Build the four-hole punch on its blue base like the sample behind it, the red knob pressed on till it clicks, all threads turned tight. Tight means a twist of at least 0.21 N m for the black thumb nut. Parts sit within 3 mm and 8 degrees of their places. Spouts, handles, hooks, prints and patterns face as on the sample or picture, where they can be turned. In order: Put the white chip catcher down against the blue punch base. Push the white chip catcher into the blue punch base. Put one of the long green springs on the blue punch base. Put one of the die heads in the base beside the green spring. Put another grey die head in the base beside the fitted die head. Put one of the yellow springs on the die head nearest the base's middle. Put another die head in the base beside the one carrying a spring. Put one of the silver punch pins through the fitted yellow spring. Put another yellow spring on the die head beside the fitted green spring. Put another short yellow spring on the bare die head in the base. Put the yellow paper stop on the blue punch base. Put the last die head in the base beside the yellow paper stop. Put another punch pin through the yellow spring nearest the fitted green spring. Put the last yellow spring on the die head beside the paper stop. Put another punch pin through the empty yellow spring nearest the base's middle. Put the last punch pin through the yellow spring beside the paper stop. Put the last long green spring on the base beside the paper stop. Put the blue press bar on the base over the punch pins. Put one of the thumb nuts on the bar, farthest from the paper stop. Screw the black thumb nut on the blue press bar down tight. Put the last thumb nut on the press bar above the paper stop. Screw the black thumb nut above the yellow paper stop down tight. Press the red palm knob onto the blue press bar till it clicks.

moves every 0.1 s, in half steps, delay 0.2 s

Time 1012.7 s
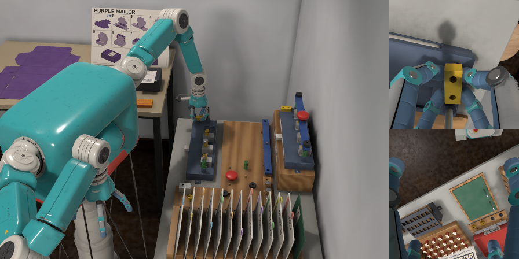C539 R443749473499600500598501519126t500427623i572500623m500572623r428500623e409728419 L511836694500600500423500564023t500517622i519500623m500480622r484500622e487714686

L498510501i475498485m497521489r520498488
L500512500500504500500i475498485m497521489r520498488
L500512500i475498485m497521489r520498489
L498510501i475498485m497521489r520498489
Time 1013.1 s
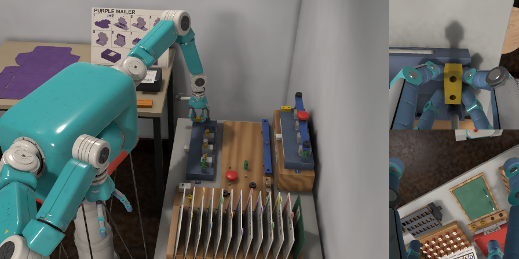C539 R443749473499600500598501519126t500427623i572500623m500572623r428500623e409728419 L511838694500600500433500575023t500517622i519500623m500480622r484500622e489717685

Li475498485m497521489r520498489
Li475498485m497521489r520498489
Li475498485m497521489r520498489
Li475498485m497521489r520498489
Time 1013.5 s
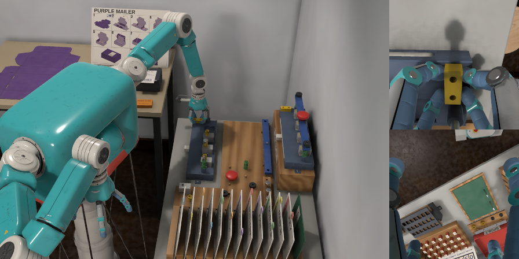C539 R443749473499600500598501519126t500427623i572500623m500572623r428500623e409728419 L511840694500600500434500575023t500517622i519500623m500480622r484500622e490717685

Lt500491496i486499494m498511496r511499495
Lt500499500i499500500m500501500r501500500
Lt500501500i501500500m500499500r499500500
Lt500502500i502500500m500498500r498500500
Lt500503500i503500500m500497500r497500500
Lt500509500i508500500m500492500r490500500
Lt500517500i515500500m500485500r483500500
Lt500518500i516500500m500484500r482500500
Lt500514500i514500500m500486500r485500500
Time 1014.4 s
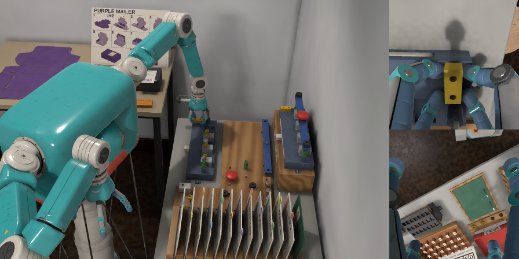C539 R443749473499600500598501519126t500427623i572500623m500572623r428500623e409728419 L511840694500600500434500575041t500526622i527500622m500472622r474500622e490718685

L500500500t500503500i510500500m500490500r492500500
Lt500497501r501500501
Lt500495501i500500501m500496501r505500501
Li495500501m500498501
